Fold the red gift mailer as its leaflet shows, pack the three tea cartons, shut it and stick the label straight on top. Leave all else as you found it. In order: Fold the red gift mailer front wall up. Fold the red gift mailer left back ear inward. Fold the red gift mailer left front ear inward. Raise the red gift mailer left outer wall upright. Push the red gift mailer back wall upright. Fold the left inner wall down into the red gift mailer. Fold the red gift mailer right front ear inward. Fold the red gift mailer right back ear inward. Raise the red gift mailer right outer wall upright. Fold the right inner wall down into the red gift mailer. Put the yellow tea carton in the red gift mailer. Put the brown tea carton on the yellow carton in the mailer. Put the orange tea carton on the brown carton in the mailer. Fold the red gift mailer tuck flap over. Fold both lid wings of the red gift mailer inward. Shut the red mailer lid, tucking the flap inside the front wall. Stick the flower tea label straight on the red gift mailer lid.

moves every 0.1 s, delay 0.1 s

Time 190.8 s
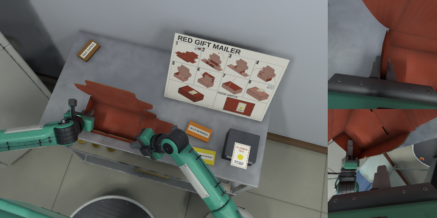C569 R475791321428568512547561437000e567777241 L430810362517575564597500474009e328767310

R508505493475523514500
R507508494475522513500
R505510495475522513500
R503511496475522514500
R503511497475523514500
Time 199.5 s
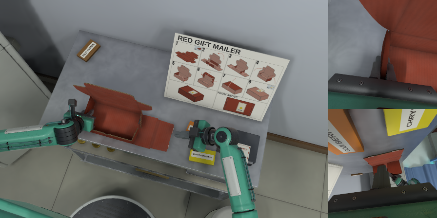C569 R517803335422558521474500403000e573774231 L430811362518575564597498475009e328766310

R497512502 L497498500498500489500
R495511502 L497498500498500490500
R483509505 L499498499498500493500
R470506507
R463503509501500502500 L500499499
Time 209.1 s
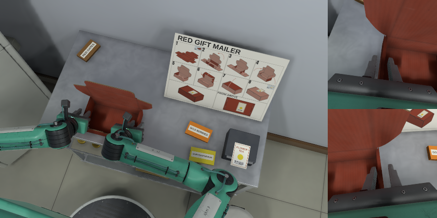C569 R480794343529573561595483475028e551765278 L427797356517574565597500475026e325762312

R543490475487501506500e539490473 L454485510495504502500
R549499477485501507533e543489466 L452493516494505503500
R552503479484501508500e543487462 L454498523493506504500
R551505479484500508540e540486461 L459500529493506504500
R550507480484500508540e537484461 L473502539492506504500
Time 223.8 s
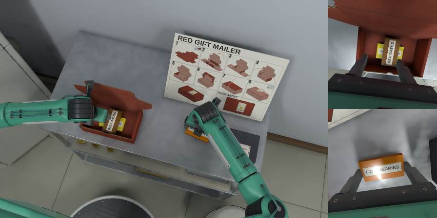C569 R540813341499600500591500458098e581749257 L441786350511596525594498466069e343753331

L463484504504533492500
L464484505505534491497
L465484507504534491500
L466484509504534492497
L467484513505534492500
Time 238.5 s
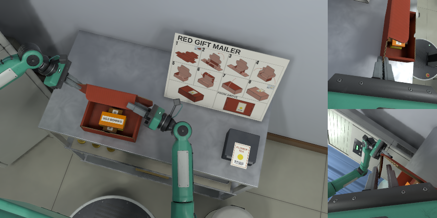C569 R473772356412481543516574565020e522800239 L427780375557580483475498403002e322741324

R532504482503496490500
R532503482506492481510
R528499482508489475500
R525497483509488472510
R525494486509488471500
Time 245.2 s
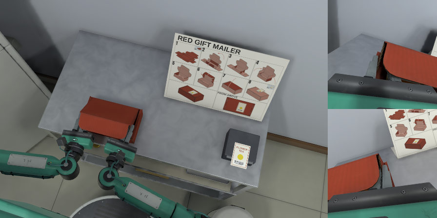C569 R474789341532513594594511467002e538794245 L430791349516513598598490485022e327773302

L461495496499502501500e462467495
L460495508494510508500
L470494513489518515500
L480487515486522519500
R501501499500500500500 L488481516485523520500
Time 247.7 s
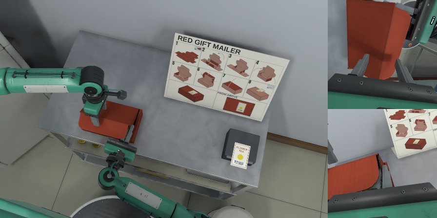C569 R474789341532512594594510467002e538794245 L449781344494598479476478405063e358723349

L500502499
hold
hold
R501500499499500500520
hold
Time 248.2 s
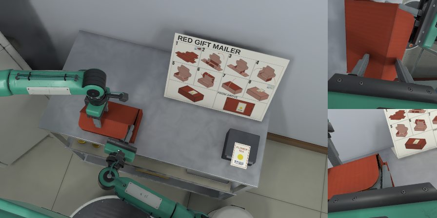C569 R474789341532512594594510467002e538794245 L449782344495598480476479405063e358723349

hold
R500500499
hold
hold
R498498493
R494496480
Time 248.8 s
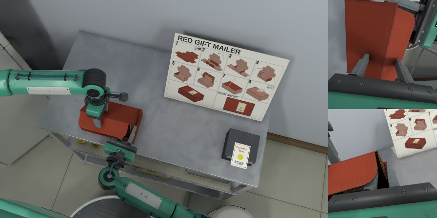C569 R474789340532513594594510467022e538794244 L449782344495598479476479405063e358723349

R499496470e504502485
R515496465e520497478
R533498469500500498500e535490475
R545500477498498493500e546482476 L501500499
R549501485494496487503e552474480 L501501499503500499496
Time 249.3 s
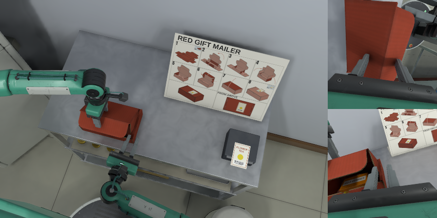C569 R481788326532513594594508467022e550791233 L449782344495598479476479405063e358723349

R550501488492495482500e554467483 L501503499509500498500
R550502489491494479503e553462483 L500505498514500497493
R550502490490493477500e550458482 L499507497515500496500
R549502490490493477500e546455482 L499507498515500496496
R548502491490493478500e542453481 L499506499514500496500
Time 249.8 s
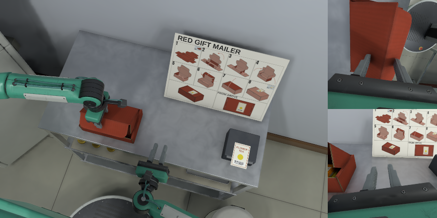C569 R508789320527517595593470479026e577771223 L449784344500600498475498403053e355723348

R549502490489493478504e538452479 L500505500514500496495
R549500488489493477500e533451477 L500505500514500497500
R548497485490493477500e529449474 L500505500514500497496
R545493482490493478500e524448472 L500504501513500497500
R544491479490493478500e520447469 L499504501512500497495
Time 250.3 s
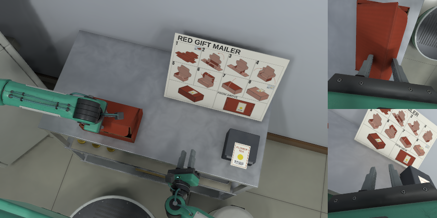C569 R531790315523524594577436498030e591750213 L449787344505598522476522405044e354724347

R543489478490493477500 L499503502512500497500
R542488477490493477500 L499503502513500497492
R543487477490493477500 L500503503515500496500
R542487477490493478500 L499505502516500496500
R541488478490493479500 L499507499514500497500
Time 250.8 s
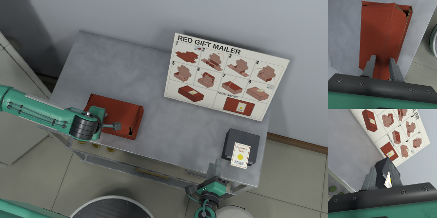C569 R554785304523532592543412520030e599722195 L450788345511589544478545414032e354726347

R537489479491494480500 L498511497512500497500
R530491484493495484500 L497515496511500497500
R520494489495497489500 L497516494505500499506
L497516492494501502500
R501498499 L497512492486501504505
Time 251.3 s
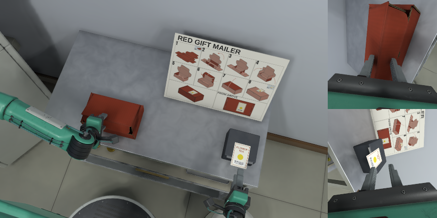C569 R571781294525538589512407536030e597703183 L450790344516575564482566427044e355732346

L496512490482501505500
L497503493483500505507e499491502
R499498499 L497501493484500504500e499490502
L497501493484500504500
L497503494485500504500
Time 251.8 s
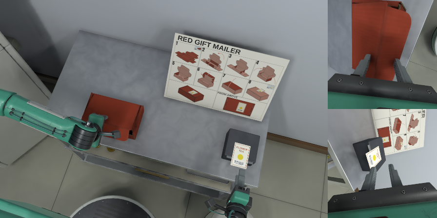C569 R572780294525538589511407536030e597702182 L449794340510591540477541412056e354729346

L497505494485500504503
L498505495486500503500
L498505496486500503500
L498507497487500503500
L498507498488500503500
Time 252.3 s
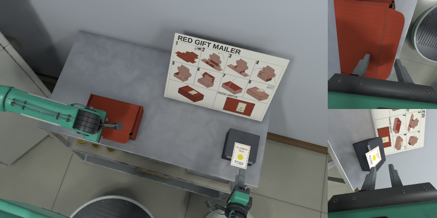C569 R572780294525538589511407536030e597702182 L448796338505598518475518405060e354728346

L499507498489500503500
L499508498491499503500
L499509499
L498509499497500500500
L498509499
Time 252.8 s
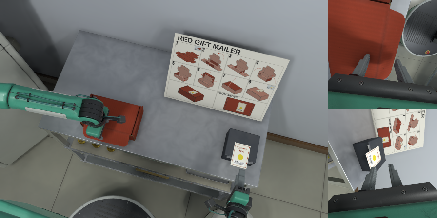C569 R572780294525538589511407536030e597702182 L448798338500600502476502403059e355729346

hold
hold
hold
hold
R498499502
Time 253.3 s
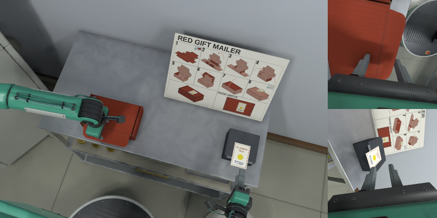C569 R572780294525538589511407536030e597702182 L448798338501600502476502403059e354730346

L498509499498500501500
R498499501
hold
hold
hold
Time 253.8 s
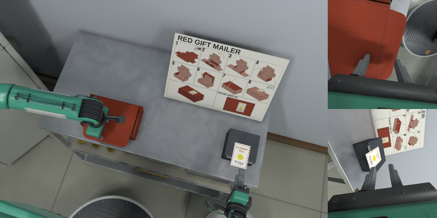C569 R572780294525538589511407536030e597703183 L448798338500600502476502403059e355730346

hold
L499507500497500501505
L500499505494500501500
L502488512492500502505
L504477515490500502500
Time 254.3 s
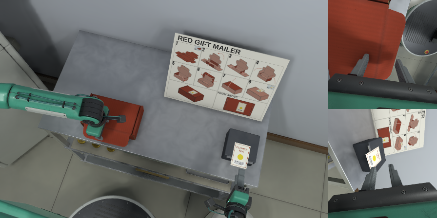C569 R572780294525538589511407536030e597703182 L448797339499600497476497403068e355729347

L503469513490500502503
L502471510491500502500
L501476509493501502500e509486505
L500486505e506492503
L500494503499500500500e503498501
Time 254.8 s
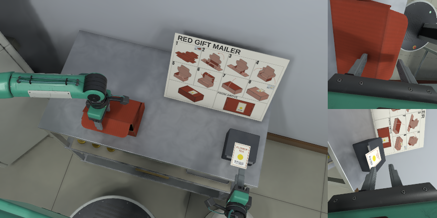C569 R572780294525538589511407536030e597702182 L450785345496598483476482405071e358723349

Le501501500
hold
R496500500500499499500
R485500503501498499500
R472500506502495499500
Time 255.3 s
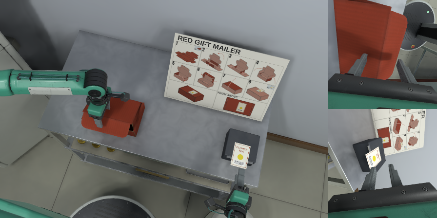C569 R571780295525538589510407536030e597704183 L450784346496598482476481405071e359723349

R463500509505490499500
R460500509507485499500
R459500509508482499500
R459500509508481498500
R459500509508481498500
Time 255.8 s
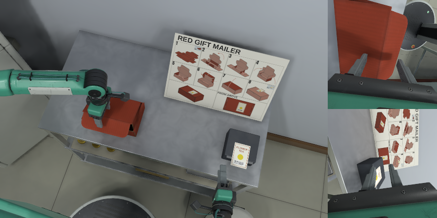C569 R552781299504528596501404527030e598713188 L450784346496598482476481405071e359723349

R459500509508481498500
R459500510509481498500
R459500510509482498500
R459500510508482499500e500522520
R459500510508481499500
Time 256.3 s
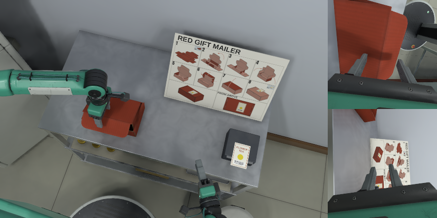C569 R533781304476515596491401513030e598722194 L450784346496598482476481405071e358723349

R460501512508481498500
R461502513508482498500
R461502515509482498500
R461503516509481498500 L499498500501500500496
R462503516508481498500 L500494505505500499500
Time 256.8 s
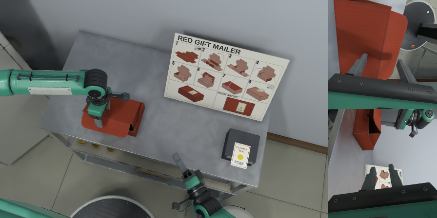C569 R511782312443501582487401492030e597736210 L450784346495598482476481405071e359722349

R462503517508481498500 L501490511509501498497
R462504517508482498500e493510553 L502487513511501497500
R462504517508482498500e491507556 L502488511511501497500
R461504518507484498500 L501493507
R461504518506486499500 L500497502
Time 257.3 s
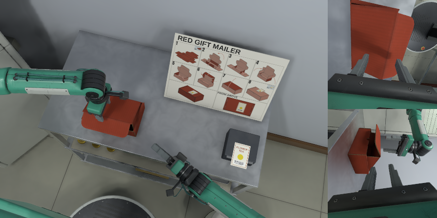C569 R493785320421493561489404476030e594741230 L451779351499600496474496403064e358719349

R463503516504492499500
R470503514
R482502507
R494500502
hold
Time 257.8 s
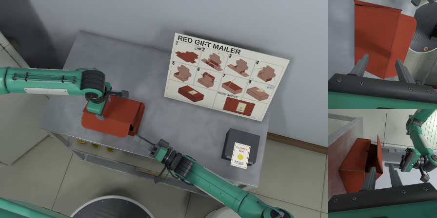C569 R477787328414491550491405469030e587747247 L451779352499600498474498404064e358719349

R500499499
hold
hold
L499499499
R500499498 L498499499
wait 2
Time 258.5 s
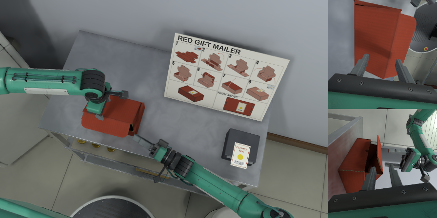C569 R477787328414491551491405469030e587747247 L451779352499600498474498403064e357719349

R499500499
hold
R495501502501500500497
R487504507503500499500
R481504510503500499496
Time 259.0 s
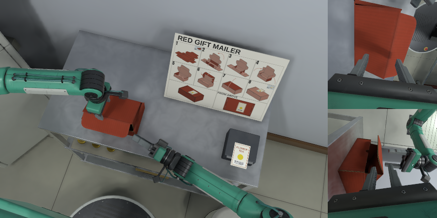C569 R475788329414491550491406467027e585749248 L451779352499600498474498404064e357719349

R479501512
R483498509
R491498504
L500499499
hold
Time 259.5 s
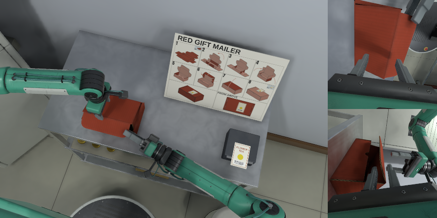C569 R468788333414490550491407466023e581753253 L451779352499600498474498404064e357719349

R500499499500500500476
hold
hold
hold
hold
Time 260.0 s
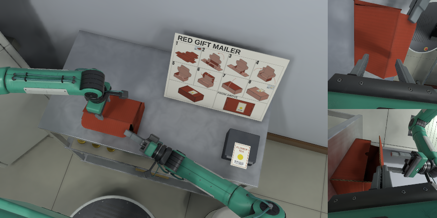C569 R468788333414490550491407466001e581752253 L451779352499600498474498404064e357719349

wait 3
R500499500
R500496501501500499500
R501493503504500499500
R501491505507500498500
R501491506509500497500
R502491507510500497500
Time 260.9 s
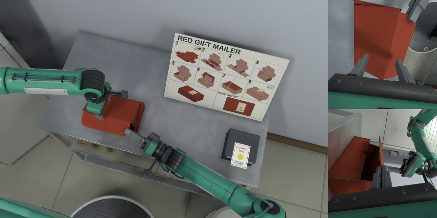C569 R469786335414489550489409461001e582752254 L451779352499600498474498404064e357719349

R502492508512500497500
R502493508513500496500e496503504
R501495507513500496500e496503504 L500501499501500500497
R501496506511501497500e496500507 L500505500
R500497504509501498500 L500508500500500500497
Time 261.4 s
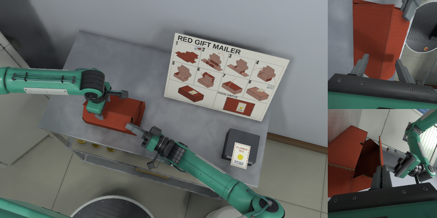C569 R470782339413484546484421441001e580752256 L451779352499600498474498403061e357719349

L499508500
L499508500
L500508500
L500506499
hold
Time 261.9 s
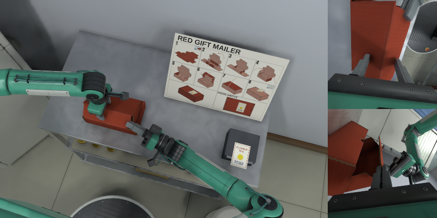C569 R470782340413482546482424437001e580752257 L451784352499600498474498403060e358721349

R500498499
hold
hold
R500498499500499500511 L499501499
hold
R500499499501500500500 L499501499500500500497
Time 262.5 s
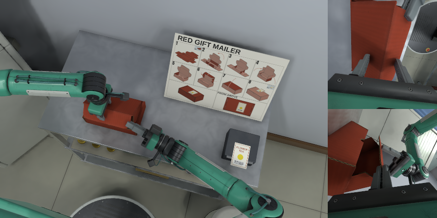C569 R470782340413482545483424437012e580751257 L451784352499600498474498404060e358721349

hold
R499500499
hold
R504501497
R514502492
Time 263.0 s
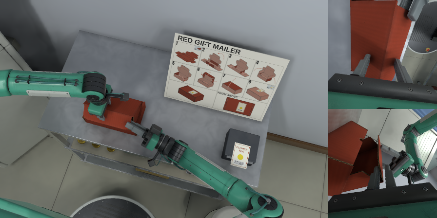C569 R471782340413482545483424437012e580751257 L451784352499600498474498404058e358721349

R521503488 L500500501503500499497
R523503487 L501502503507500498500
R518503490 L501504504511500497494
R509501494 L500504504514500496500
L500504503516500496494
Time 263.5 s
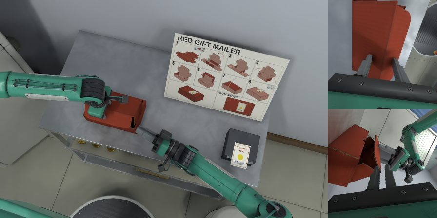C569 R480784335413482545483424437012e585748251 L452786354503599512474513404049e356722348

L500504502517500496500
L500503502516500496493e497501499
L500503502515500496500
L501502502515500496496
L500502502513500496500
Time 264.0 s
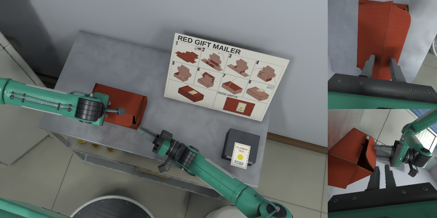C569 R480784335413482545483424437012e585748251 L452788356510591540476541412032e354723347

L500500501509500497500
hold
L500500499502500500500
hold
hold
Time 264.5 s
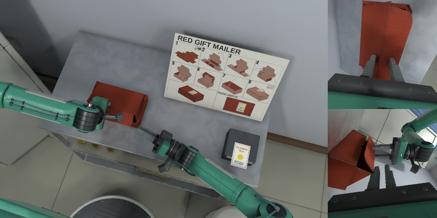C569 R480784335413482545483424437012e585748251 L452788356513587548477549416032e354725347

L500499500
hold
hold
L500499500
L500499501
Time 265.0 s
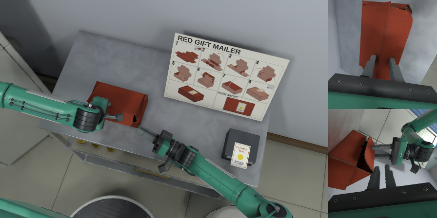C569 R480784335413482545483424437012e585748251 L452788356513587548477549416032e354725347

hold
hold
hold
R500501505506498495497e499491513
R501503510512497489500e498481524
R501504513514496486500e497475529
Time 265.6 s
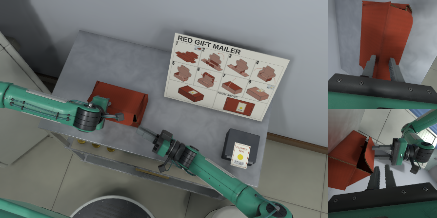C569 R480784336411483543481429432009e584744256 L452788356513587548477549416032e354725347

R502504512514496486497e496475528
R502504512515496487500e494478526
R502504512515497487495e493478525
R501504512514496486500
R502504512514496486500e493482519
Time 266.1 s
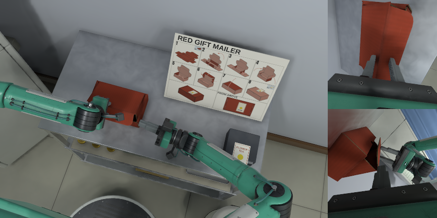C569 R482787343406494535472452417000e582735266 L452788356513587548477549416032e354725347

R502504512515496486500e492483519
R502504511515497486500e493485516
R500505511514497486500e492486516
R500506511514497487500e490484518
R500507512512497489500e489489517
